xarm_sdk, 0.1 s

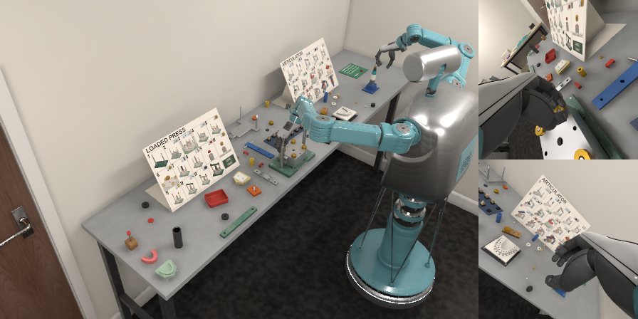R 434 -352 295, 0 0 -100, 100 0 0, 29, tips 15 25 124, 23 69 125, 7 69 125. L 559 322 94, 2 0 -100, -4 -100 0, 11, tips 15 -36 121, 23 -54 120, 6 -69 126. Base. Camera -368 1674 1388, 51 -57 -64, -75 -66 0
right.set_servo_cartesian([434.5, -352.1, 295.1, -179.9, -0.1, 90.1])
right.set_gripper_position(258)
right.move_thumb(14.9, 24.6, 124.2)
right.move_index(23.4, 68.9, 125.1)
right.move_middle(6.6, 68.7, 125.4)
left.set_servo_cartesian([558.5, 322.2, 93.5, -179.9, -1.2, -2.4])
left.set_gripper_position(96)
left.move_thumb(15.1, -35.8, 121.4)
left.move_index(22.6, -54.2, 119.5)
left.move_middle(6.2, -69.2, 125.6)
base.move(0.0, 0.0, 0.0)

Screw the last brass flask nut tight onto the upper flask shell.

right.set_servo_cartesian([431.7, -350.3, 297.1, -180.1, 0.0, 90.1])
right.set_gripper_position(257)
right.move_thumb(15.0, 25.4, 124.5)
right.move_index(23.4, 68.9, 125.0)
right.move_middle(6.6, 68.8, 125.4)
left.set_servo_cartesian([534.6, 331.6, 77.0, -179.8, 2.4, -1.4])
left.set_gripper_position(136)
left.move_thumb(15.1, -36.4, 121.9)
left.move_index(20.8, -65.8, 123.8)
left.move_middle(6.6, -67.9, 125.4)
base.move(0.0, -0.1, 0.0)
